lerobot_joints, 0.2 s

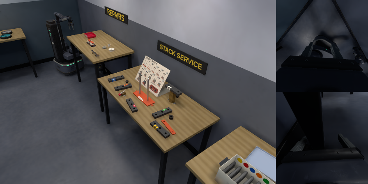R joints 37 108 -40 44 -84 50 -18, 316 -670 44, -21 -91 -36, -97 23 0, 110. L joints -15 -3 2 92 -19 97 44, 341 240 703, 0 0 -100, 47 -88 0, 62. Torso joints 22. Base. Camera -1716 -3317 1897, 62 53 -58, 65 -76 0
{"right_j1.pos": 37.0, "right_j2.pos": 107.6, "right_j3.pos": -40.1, "right_j4.pos": 44.0, "right_j5.pos": -83.6, "right_j6.pos": 49.7, "right_j7.pos": -17.5, "right_grip.pos": 100, "left_j1.pos": -14.5, "left_j2.pos": -3.3, "left_j3.pos": 2.2, "left_j4.pos": 91.7, "left_j5.pos": -19.0, "left_j6.pos": 97.1, "left_j7.pos": 43.5, "left_grip.pos": 56, "t1.pos": 21.9, "forward.pos": 0.0, "left.pos": 0.0, "turn_left.pos": 0.0}

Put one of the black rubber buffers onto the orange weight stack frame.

{"right_j1.pos": 35.3, "right_j2.pos": 107.3, "right_j3.pos": -39.8, "right_j4.pos": 46.0, "right_j5.pos": -83.3, "right_j6.pos": 50.2, "right_j7.pos": -16.8, "right_grip.pos": 100, "left_j1.pos": -14.5, "left_j2.pos": -3.3, "left_j3.pos": 2.2, "left_j4.pos": 91.7, "left_j5.pos": -19.0, "left_j6.pos": 97.1, "left_j7.pos": 43.5, "left_grip.pos": 56, "t1.pos": 21.9, "forward.pos": -0.1, "left.pos": -0.1, "turn_left.pos": 0.0}
